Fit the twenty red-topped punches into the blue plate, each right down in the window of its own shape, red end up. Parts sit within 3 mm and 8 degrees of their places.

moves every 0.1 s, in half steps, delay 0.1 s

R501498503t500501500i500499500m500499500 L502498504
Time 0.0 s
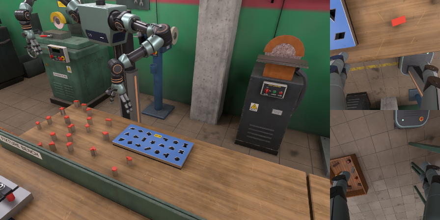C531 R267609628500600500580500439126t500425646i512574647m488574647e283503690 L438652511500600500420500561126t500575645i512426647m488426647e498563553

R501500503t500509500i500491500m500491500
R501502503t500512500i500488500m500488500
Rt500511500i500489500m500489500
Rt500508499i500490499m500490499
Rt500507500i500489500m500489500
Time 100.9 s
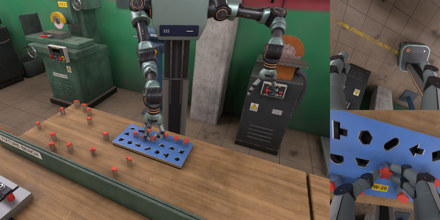C531 R487662457496600499401496517023t500479645i512520647m488519646e477592536 L637632513500600500400500501126t500575645i512426647m488426647e660545584

R451460526500514500500
R421482540500524500500
R395498555501534498500
R383500559501538498500
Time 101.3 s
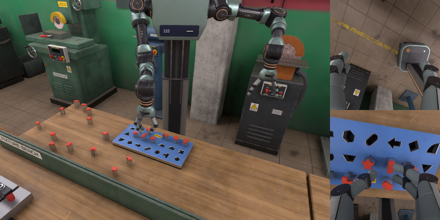C531 R473657464496600500405497532028t500477645i512522647m488522647e471600544 L637632514500600500400500501126t500575645i512426647m488426647e660545584

R380500559501538498500
R379498561500540500500
R380498559500540500500
R382500560500540500500
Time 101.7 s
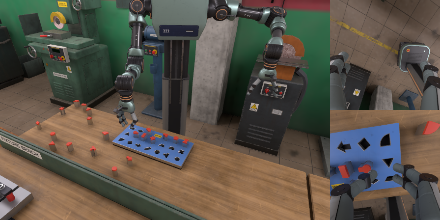C531 R451657475497600500416497554028t500477645i512522647m488522647e458606552 L637632514500600500400500501126t500575645i512426647m488426647e660545584

R379500561500540500500
R381500562499538497500
R376498562499540497500
R380498559500540500500
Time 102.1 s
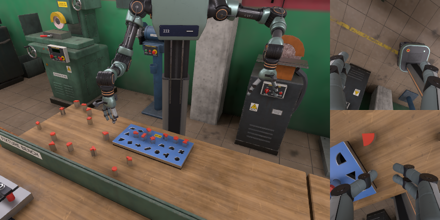C531 R424658488498600501437499578028t500477645i512522647m488522647e430605567 L637632514500600500400500501126t500575645i512426647m488426647e660545584

R379498561500540500500
R382500560498538499500
R378498563498540499500
R382498560500538500500
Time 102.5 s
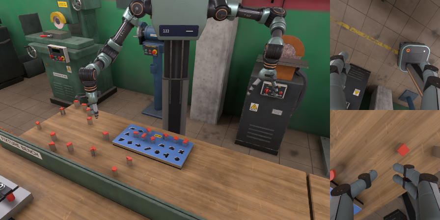C531 R402658499499600501458499591028t500477645i512522647m488522647e414598576 L637632514500600500400500501126t500575645i512426647m488426647e660545584

R382498560500538500500
R382500560500538500500
R383498559498538499500
R382498560498540499500
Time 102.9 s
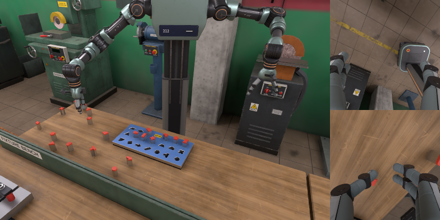C531 R374658513500600501488499599028t500477645i512522647m488522647e396580587 L637632514500600500400500501126t500575645i512426647m488426647e660545584

R384498562500540500500
R384498562500540500500
R395498555499534502500
R406500548499530502500
